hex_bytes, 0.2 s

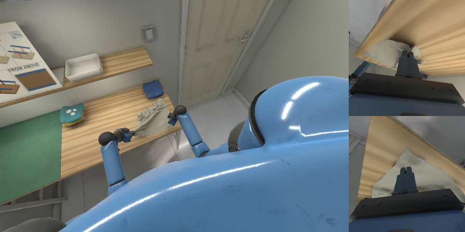R -30 807 402, -30 95 13, -40 0 -92, 2. L -292 769 295, 25 85 46, -88 0 47, 3. Base. Camera 856, 0 87 49, 100 0 0

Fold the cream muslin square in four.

83283982581092E830B07800800800800800800F21800800800
